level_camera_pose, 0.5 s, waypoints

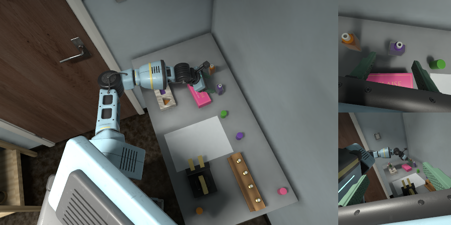R -4 729 -178, -5 7 100, 100 2 4, 110. L 83 1070 572, 61 78 13, 20 1 -98, 74. Base. Camera 1171, -10 92 37, 99 11 0
R499682205495507600600502504110 L521767393561578513520501402074 B500500500

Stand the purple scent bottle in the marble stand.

L523768392561578512518501402074
